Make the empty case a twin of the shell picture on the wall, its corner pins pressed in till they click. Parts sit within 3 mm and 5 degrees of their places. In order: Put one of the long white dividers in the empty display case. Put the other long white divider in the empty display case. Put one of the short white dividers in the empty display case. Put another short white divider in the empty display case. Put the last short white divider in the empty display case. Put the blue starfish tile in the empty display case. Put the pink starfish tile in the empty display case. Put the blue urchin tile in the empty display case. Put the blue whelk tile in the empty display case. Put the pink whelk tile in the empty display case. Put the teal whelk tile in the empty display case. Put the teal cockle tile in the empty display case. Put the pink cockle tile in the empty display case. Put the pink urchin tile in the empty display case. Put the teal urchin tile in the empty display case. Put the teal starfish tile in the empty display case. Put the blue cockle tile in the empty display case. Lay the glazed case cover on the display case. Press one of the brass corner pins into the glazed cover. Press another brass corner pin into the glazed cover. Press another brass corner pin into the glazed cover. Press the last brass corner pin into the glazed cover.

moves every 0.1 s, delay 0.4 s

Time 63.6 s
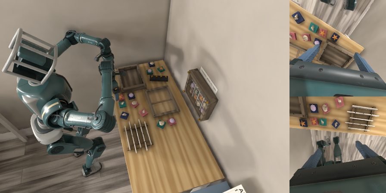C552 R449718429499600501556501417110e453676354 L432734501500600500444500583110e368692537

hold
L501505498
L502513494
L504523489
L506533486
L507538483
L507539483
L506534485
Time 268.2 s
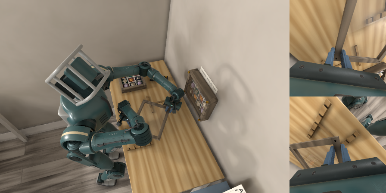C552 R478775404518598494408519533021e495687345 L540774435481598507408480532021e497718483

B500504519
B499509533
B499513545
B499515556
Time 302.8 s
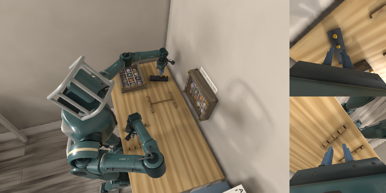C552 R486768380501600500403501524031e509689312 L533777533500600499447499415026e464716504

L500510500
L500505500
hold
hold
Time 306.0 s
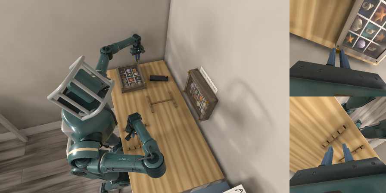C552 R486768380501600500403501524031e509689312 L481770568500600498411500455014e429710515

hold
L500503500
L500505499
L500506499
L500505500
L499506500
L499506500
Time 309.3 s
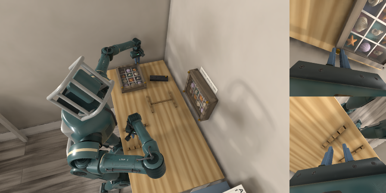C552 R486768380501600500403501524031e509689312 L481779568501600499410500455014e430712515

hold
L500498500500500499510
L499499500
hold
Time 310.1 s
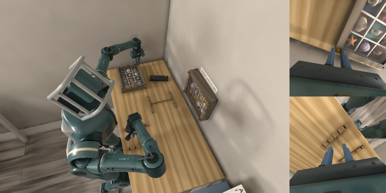C552 R486768380501600500403501524031e509689312 L481778568501600498410500456024e430711515

L501489499
L504479497501502500503
L519479488502510499500
L535487478503520498500
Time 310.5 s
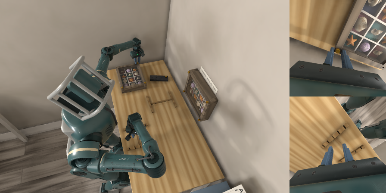C552 R486768380501600500403501524031e509689312 L481779568501600498410500456024e430711515

L546494471504525498500
L548498469505527498500
L547501469505527498500
L547501469505527498500e522501498
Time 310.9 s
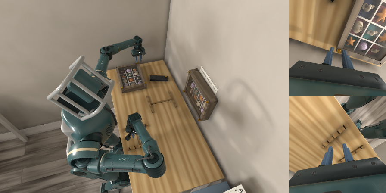C552 R486768380501600500403501524031e509689312 L491771562503600501404503473027e430711515

L548501470505526498500e526500496
L548500469506527499500
L547501469506527500500
L547501469506526500500
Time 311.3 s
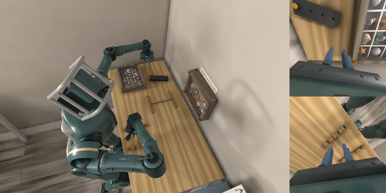C552 R486768380501600500403501524031e509689312 L510771550507600507401506512027e438712514

L546502471506525500500
L544504473507524500500
L532509482505517500500
L518514492503509500500
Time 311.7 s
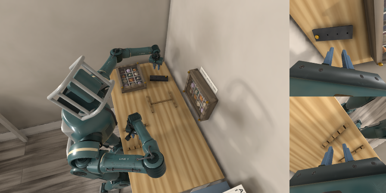C552 R486768380501600500403501524031e509689312 L530771537511599512413504549027e450713511

L507512499501504500500
hold
hold
hold
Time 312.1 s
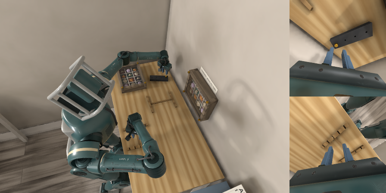C552 R486768380501600500403501524031e509689312 L542776531513598516425499566027e461715506

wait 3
L501507502
L503515503
L503520504
L503520504
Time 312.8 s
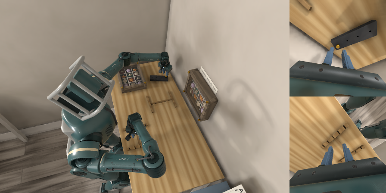C552 R486768380501600500403501524031e509689312 L542776531514598516426500567027e462715506

L502515503500499499500
L502510501
L501505501
hold
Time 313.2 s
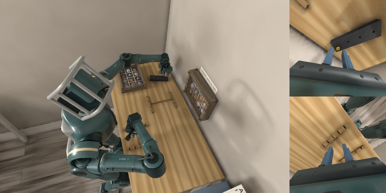C552 R486768380501600500403501524031e509689312 L543782533513598515425500567027e464718504

hold
L500500500500500500473
hold
hold
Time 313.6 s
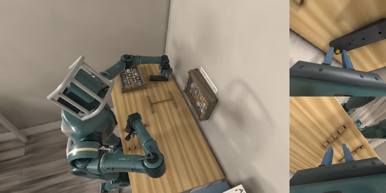C552 R486768380501600500403501524031e509689312 L544786533514598515425500566027e465719503

hold
hold
hold
hold
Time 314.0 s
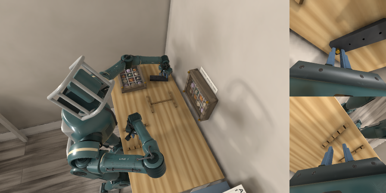C552 R486768380501600500403501524031e509689312 L544786533514598515425500566014e465719503

hold
L500486500
L499472499
L493456497500499500500
L484452497500496501500
L467463503498488501500
L450481509497480501500
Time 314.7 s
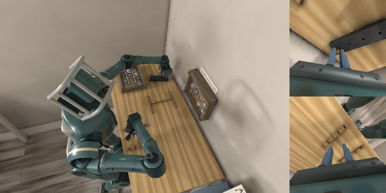C552 R486768380501600500403501524031e509689312 L544783533514598515425500566013e464717504

L440495513497476501500
L437500514497475501500
L437502514497474501500
L437502515497474501500
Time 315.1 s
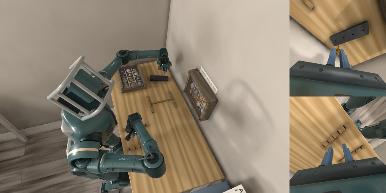C552 R486768380501600500403501524031e509689312 L534766533512598516418501557013e451712511

L438501515498474502500
L438501515499474502500
L439501514499474502500
L438501514500475501500e454494494
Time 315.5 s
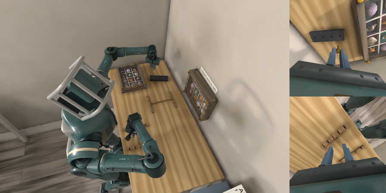C552 R486768380501600500403501524031e509689312 L509766538506599516403501525013e430710515

L438500514500475501500e456496491
L439501514501475501500e459496489
L439501515501474502500e462494487
L439501515502475502500e463493485
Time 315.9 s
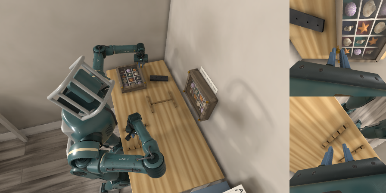C552 R486768380501600500403501524031e509689312 L483766544498599515401500488013e410706513

L439500515502475501500e467495485
L442501514503476501500e469497484
L456507510502482501500
L473512506502489501500
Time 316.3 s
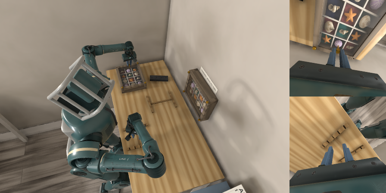C552 R486768380501600500403501524031e509689312 L457767550491598515412499453013e394704508

L488509503501495501500
hold
L500500500
hold
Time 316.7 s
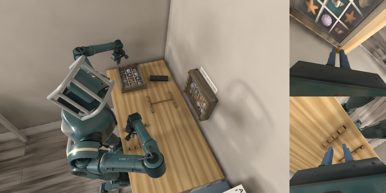C552 R486768380501600500403501524031e509689312 L436769555485598514430500428013e384703503

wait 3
L500503501
L500506502
L500507501
L500506500
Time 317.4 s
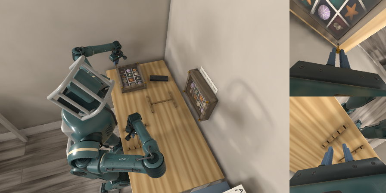C552 R486768380501600500403501524031e509689312 L435770555484598514431500427013e384703502

L500505500
L500505500
L500506500
L500505500
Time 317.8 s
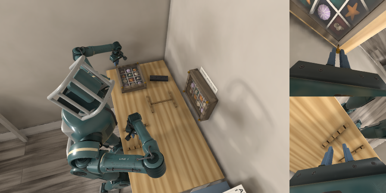C552 R486768380501600500403501524031e509689312 L435773555484598514431500427013e385703503

L500504500
L500504500
L500504501
hold
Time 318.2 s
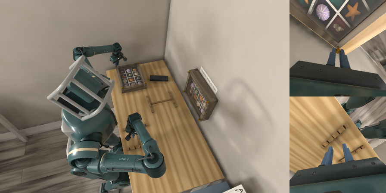C552 R486768380501600500403501524031e509689312 L435775555484598514431500427013e385703503

hold
hold
L500503500
L500506500
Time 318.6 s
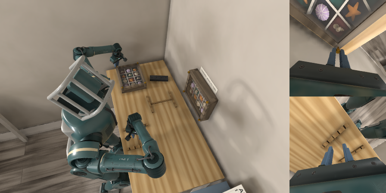C552 R486768380501600500403501524031e509689312 L435775555484598514431499427013e386703503

L500508501
L500508501
L500509501
L500511501
L500511501
L500510501
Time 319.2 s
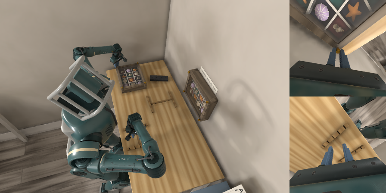C552 R486768380501600500403501524031e509689312 L435777555484598514431500427013e386703503

L500509501
L500510501
L500511501
hold
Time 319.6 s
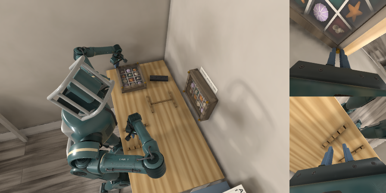C552 R486768380501600500403501524031e509689312 L435779555484598515432500427014e386704504

hold
hold
L500506501e498504499
L500503501
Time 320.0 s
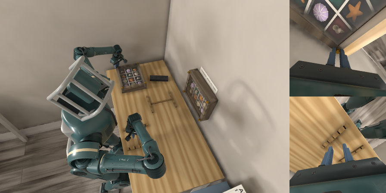C552 R486768379501600500403501524031e509689312 L435779555484598515432500427014e387704504

L500500501
L500498501
L500497501
hold
hold
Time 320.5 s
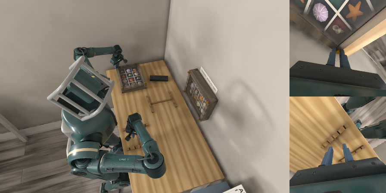C552 R486768380501600500403501524031e509689312 L435779555484598514431499427014e386704504

L500498500500500500510
L499499500
hold
L500502500
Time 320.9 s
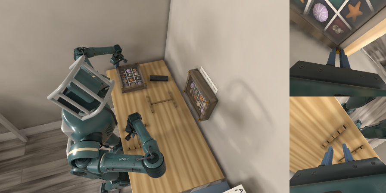C552 R486768380501600500403501524031e509689312 L435779555484598514431500427014e386704504

hold
hold
hold
L500489500
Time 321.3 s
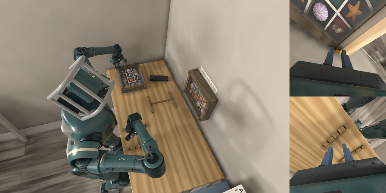C552 R486768380501600500403501524031e509689312 L434779555484598514431499427024e386704504

L500477500500500500531
L500464500
L500458500e494496496
L500462500e494498496
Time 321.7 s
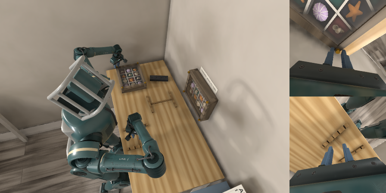C552 R486768380501600500403501524031e509689312 L435778555484598514431499427024e386704503

L500471500
L500485500
hold
hold
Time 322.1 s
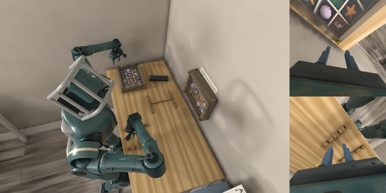C552 R486768380501600500403501524031e509689312 L435762555485598514431500427055e384702502

hold
L500500500
hold
hold
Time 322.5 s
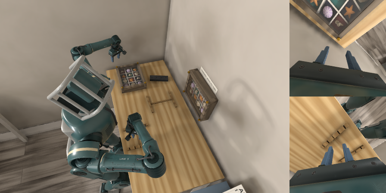C552 R486768380501600500403501524031e509689312 L434758555484598514431499427055e384701502

hold
hold
hold
hold
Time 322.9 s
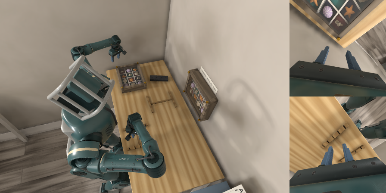C552 R486768380501600500403501524031e509689312 L434758555484598514431499427055e384701502

hold
hold
hold
hold
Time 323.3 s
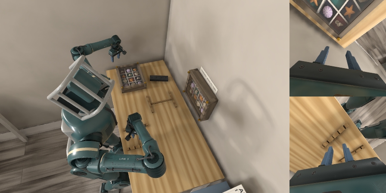C552 R486768380501600500403501524031e509689312 L434758555484598514431499427055e384701502

done
